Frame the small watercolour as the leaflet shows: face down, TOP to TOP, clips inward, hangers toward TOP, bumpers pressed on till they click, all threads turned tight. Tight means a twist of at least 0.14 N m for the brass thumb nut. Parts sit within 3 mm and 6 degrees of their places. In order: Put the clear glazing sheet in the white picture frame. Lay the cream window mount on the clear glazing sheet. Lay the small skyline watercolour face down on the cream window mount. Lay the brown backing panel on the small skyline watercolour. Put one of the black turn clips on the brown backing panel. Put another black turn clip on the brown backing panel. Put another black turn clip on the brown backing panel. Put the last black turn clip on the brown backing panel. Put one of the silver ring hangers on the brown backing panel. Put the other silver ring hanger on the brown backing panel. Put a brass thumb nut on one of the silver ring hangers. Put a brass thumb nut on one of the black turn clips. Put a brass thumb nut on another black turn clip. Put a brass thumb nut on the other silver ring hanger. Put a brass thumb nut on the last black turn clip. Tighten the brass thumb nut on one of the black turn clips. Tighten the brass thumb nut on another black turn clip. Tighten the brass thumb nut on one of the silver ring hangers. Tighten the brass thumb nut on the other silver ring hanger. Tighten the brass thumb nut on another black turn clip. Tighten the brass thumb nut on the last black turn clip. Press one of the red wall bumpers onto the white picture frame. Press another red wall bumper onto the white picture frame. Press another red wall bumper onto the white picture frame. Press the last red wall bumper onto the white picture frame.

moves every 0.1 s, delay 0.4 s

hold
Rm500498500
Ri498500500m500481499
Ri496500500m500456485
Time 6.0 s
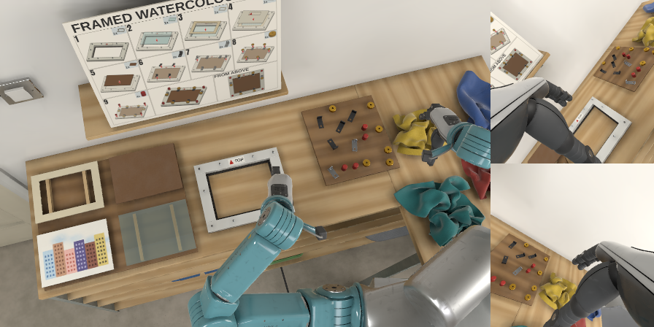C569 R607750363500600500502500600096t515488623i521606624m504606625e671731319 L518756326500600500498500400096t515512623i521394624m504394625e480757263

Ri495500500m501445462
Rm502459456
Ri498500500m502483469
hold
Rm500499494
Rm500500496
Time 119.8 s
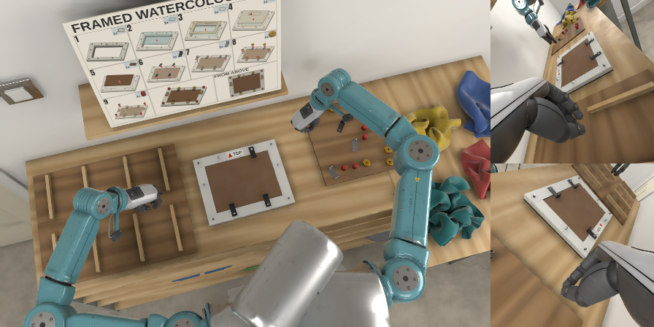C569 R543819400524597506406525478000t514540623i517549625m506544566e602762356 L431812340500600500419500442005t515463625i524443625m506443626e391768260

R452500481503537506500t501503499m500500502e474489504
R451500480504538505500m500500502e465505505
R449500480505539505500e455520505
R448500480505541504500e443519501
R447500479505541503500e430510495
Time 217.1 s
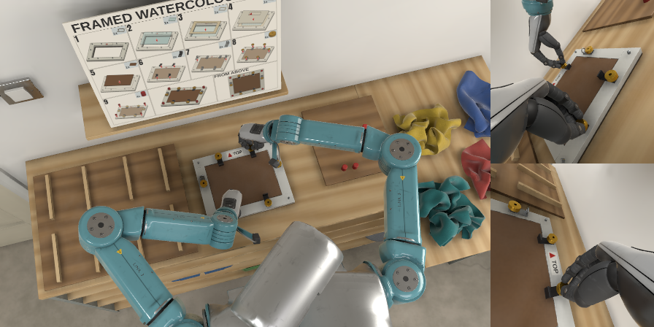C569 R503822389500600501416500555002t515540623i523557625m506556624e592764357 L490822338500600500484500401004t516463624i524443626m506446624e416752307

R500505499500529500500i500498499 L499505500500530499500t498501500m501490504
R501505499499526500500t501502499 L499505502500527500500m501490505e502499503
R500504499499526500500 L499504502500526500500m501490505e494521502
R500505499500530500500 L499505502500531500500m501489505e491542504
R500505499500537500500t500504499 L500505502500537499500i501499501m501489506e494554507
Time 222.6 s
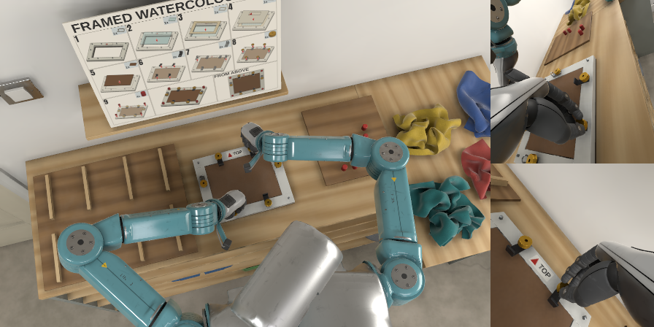C569 R503822389499600500462500592005t516536625i524557626m506556625e586771358 L489822338499600499431499428003t515463624i524443625m506446624e408750298

R500505500500539500500 L500504502500540499500m501488506e501550510
R500504500500538500500 L500503502500538499500i501499500m501487505e507537513
R501500500500524499500 L501499501500524499500m501487505
R501496500500505500500 L501495501500506499500m501487505
R501495500501482501500m500503502 L501495500500483500500t501500500
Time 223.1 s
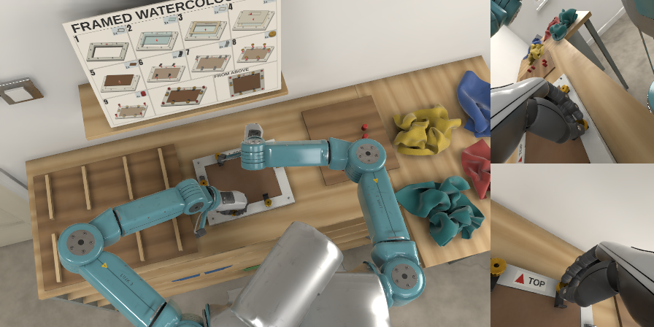C569 R503822389500600500519500598005t516536625i524557626m507556625e571772357 L489822338499600500402499478003t515463625i524444625m506445624e408754299

R501496500501465501500e533491508 L500496500501466500500i499500500m499504498
R501498500500459500500m500499499 L500498499501459500500m499509496
R501499500500460500500 L500499499500460500500m499509497
R500500500500462500500m500498499 L501500499499462499500m500505498e495494493
R500500501500463500500m500499499 L501500500500463499500
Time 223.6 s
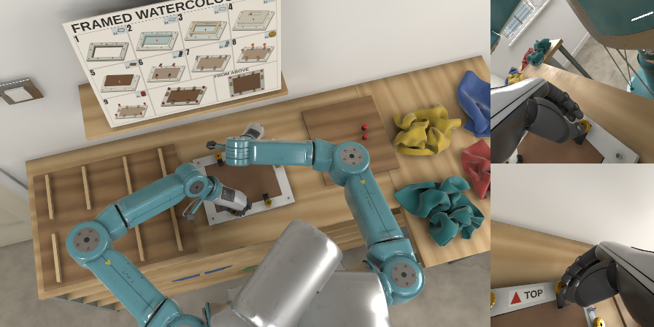C569 R503821389500600500542500591007t516536625i524557626m507559627e565772355 L489821339500600500400500503010t515463625i524443625m507433629e409762301

R500500501500460501500 L501500500500460500500
R501500500500457501500 L501499500500456500500
R501500500499456501500 L501499501500455500500
R501500501499457500500e517494499 L501500501501456500500
R500500501500458500500e508488500 L500501501501457500500
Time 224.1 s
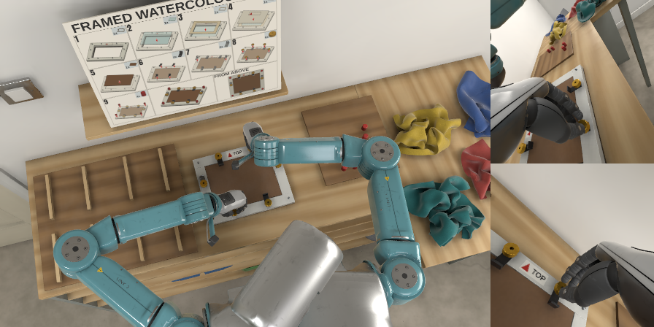C569 R503820389501600500472500596006t516536625i524557626m507557626e583770358 L489820338500600500422499437005t515463625i523443625m506443625e405756296

R500500501500458501500 L500500500500457500500
R500500502500458501500 L501500500500458500500e538504531
R500501502500458500500 L501501500500458501500e543492530
R500501501500457500500 L500502501499456501500e544488527
R500502500500454500500 L500502501499454501500
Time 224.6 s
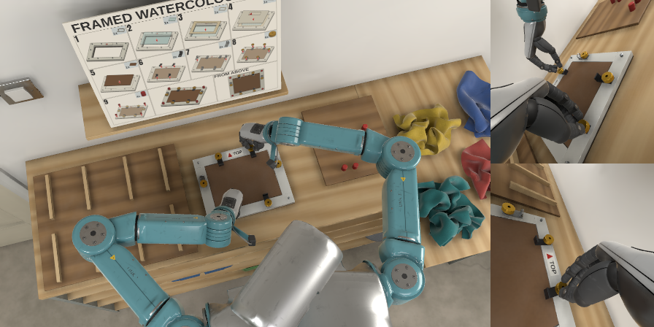C569 R503820389501600500412501548006t516536625i524557626m507557625e594768357 L490820338500600500489500401005t515463625i523443625m507443625e414761307

R499504500500455500500 L500503500499455501500e535511517
R499506500500470500500 L500506499499471501500
R500508499500492500500 L500509499500492501500
R501507500501519499500 L500507500500518501500
R501505500501539498500m500501501e545499502 L500504500499539500500
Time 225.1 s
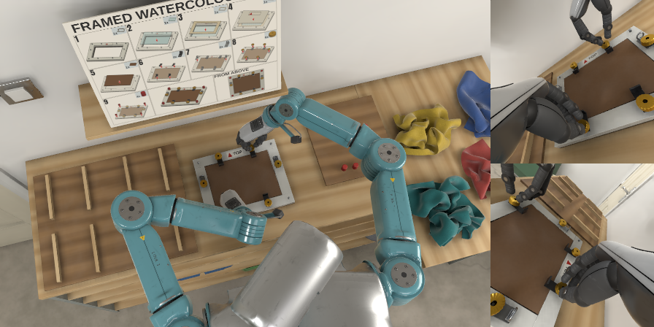C569 R503821390500600500404500473006t516536625i524557626m507557625e583773358 L490820338501600500563500423005t515463625i523443625m507443625e434760321

R502504500500546499500e545493501 L500504499499547500500
R502504500499545500500e535489500 L500504499500546500500t499501500m500497502
R501505500499542501500m500501502e524486499 L500503499499543500500i501501500m500496503
R501505500500541500500e515485499 L499503499499542500500
R501504499500541500500t499501499m500502502 L499504500499542500500m501495503
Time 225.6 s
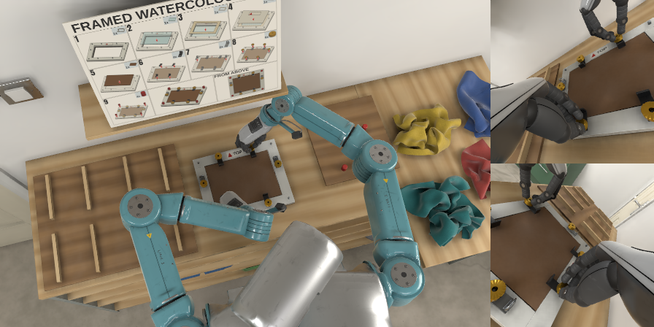C569 R503822389500600501403501474006t515536625i524557626m507556624e583774357 L490822338500600500562500422004t516463624i523443626m506445624e435761321

R501505499499541500500m500503502 L499504500499542499500t499501500e467494469
R501505499499542500500 L499503500499542499500m501493504e474492471
R500505499500544500500 L498504499500544500500
R500505499500545500500t500499500 L498504499500545500500i499500499m501492504
R500505499500540500500m500503502 L499504500499540499500m501491504e497480491
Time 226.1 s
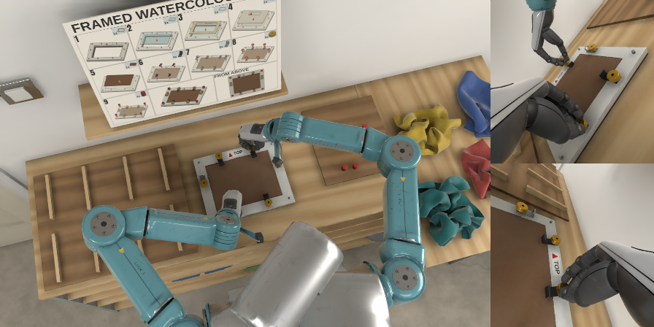C569 R503822389500600501413500549005t515536625i524557626m506556625e593767357 L490822338499600500490500401003t516463624i524443626m506446624e416756308

R500505499500534500500 L499504501499534499500m501491505
R500505499500530500500 L499503502500530500500t500499500m501490505e503493502
R500505499499529500500e474502498 L500503502501529500500m501489505e498516503
R499505499499533500500m500503502e470502496 L500504503500533500500m500488505e495538505
R499505499500538500500e464505494 L500503502500539499500i500502500m500487506e499549508
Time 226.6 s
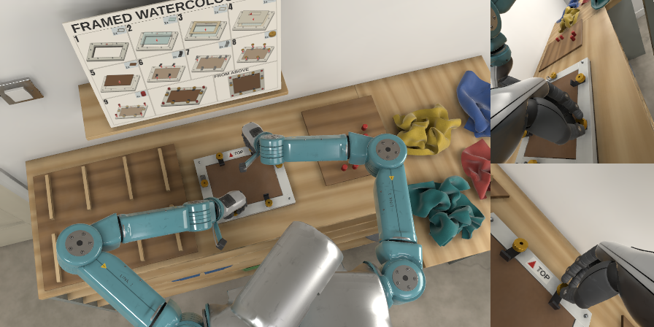C569 R503822389500600501470500595005t515537624i524557626m506557625e583766358 L489822338499600500424499435005t515464624i524442625m506446623e408748298

R499506499500540500500e462508492 L499503502500541499500
R499506499500529501500m501501502 L500503501500529499500m501487505e509524512
L501504501500513499500i499502500
Lm501487505
R499506499500500500500m500501502 L500504501i499502500
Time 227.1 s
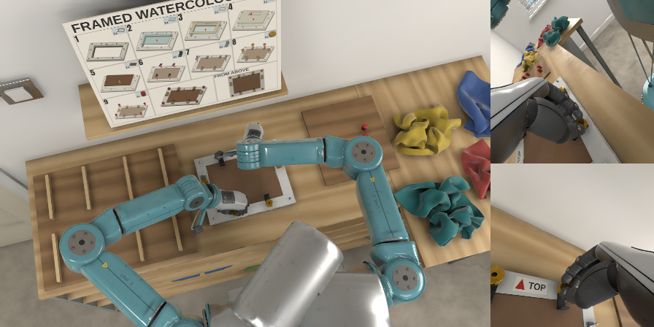C569 R503822389501600500529500596006t515536624i524557626m506558625e568767356 L489822338499600500401499488004t515463624i524442625m506445624e408758300

hold
Li499502499
R499505499m500501501 L500503501
R499499499 L500497501m502487505
R499494499499496501500 L500493501500497501500i499503499
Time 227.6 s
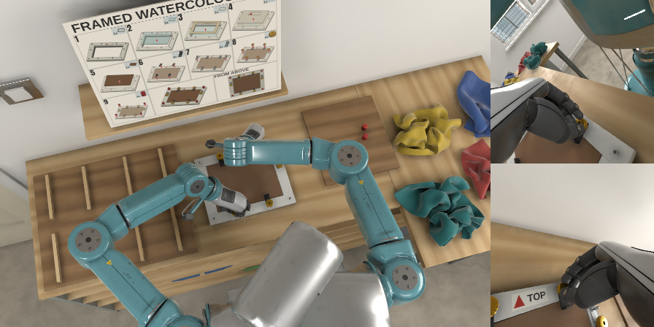C569 R503822389501600501552499585006t515536624i524557626m507558626e561768355 L489822338500600500401500514005t515463624i524443626m506444625e410764303

R501495500500482501500m500499500 L501494501500482501500i500502499
R504497500500467501500m500499499 L502498500500467500500i501499500m499506498e491479487
R505500499500461501500m500499499 L502500499500461500500m499510496
R503500500500462500500 L502500499500462500500m499510496
R501500500500464500500e534496503 L501500499500464499500e496494493
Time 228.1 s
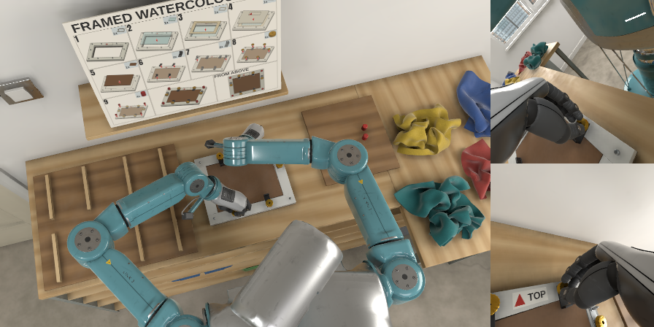C569 R503821389501600500550500586007t515536624i524557626m507559627e562767355 L489821339500600500401500512009t515463624i523444625m508433629e410763302

R500500500500464501500 L501500499500464499500
R500500500500461501500 L500500500500461500500
R501501500500458500500e530500498 L501500501500457500500
R501501501500456500500e525494498 L501500501501455499500
R501500501499457501500 L501499501501456499500
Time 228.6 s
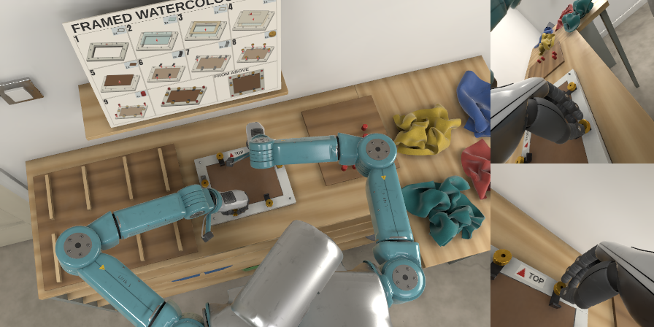C569 R504820389501600500489500599006t515536624i524557626m507557626e580765358 L490820338499600500413499451005t515463624i524443625m507442626e406754297

R500500501499459501500 L501500501500458500500
R500499502500460501500 L501500500500459501500
R500500502500460500500 L501501500500459501500
R500501501500459500500 L500501500500459501500e538506528
R499501501500458500500e477524500 L500502500499458501500e542491526
